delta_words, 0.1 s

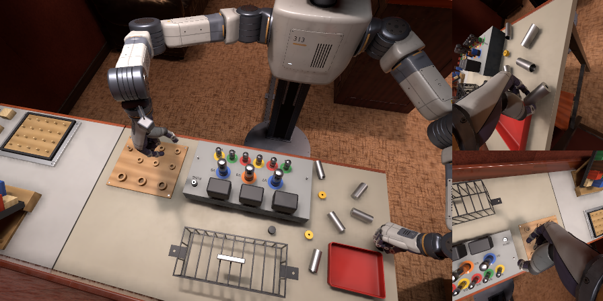R -195 583 332, 50 86 14, -74 50 -45, 28, tips 15 17 124, 15 77 125, 6 44 74, -10 40 66, -22 39 60. L 470 833 91, -11 95 -29, 59 -18 -79, 11, tips 15 -28 124, 15 -65 125, 7 -44 70, -10 -40 62, -21 -39 55. Base. Camera 854, -4 88 47, 100 4 0

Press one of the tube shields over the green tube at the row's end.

R right 54 up 3 near 17 tipnear 5 ccw 4 tipleft 2 open 1t500500500i500500500m500500500r500500500l500500500 L left 22 up 40 away 6 tipaway 5 ccw 8 tipright 1 close 11t501488497i501511497m500500497r500500497l500500498 B500500500
